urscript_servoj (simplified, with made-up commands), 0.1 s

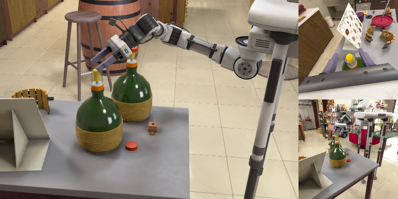R joints 1 101 -67 98 -120 75 53, 678 499 328, 56 62 -55, 74 -68 0, 63. Torso joints 531. Base. Camera 20 1502 819, 37 -81 -47, -91 -42 2
servoj([0.0143, 1.7675, -1.1707, 1.7116, -2.0893, 1.3065, 0.9170])
rq_move(108)
set_torso([0.531])
set_base([0.000, 0.000, 0.0000])

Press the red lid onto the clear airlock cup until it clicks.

rq_move(93)
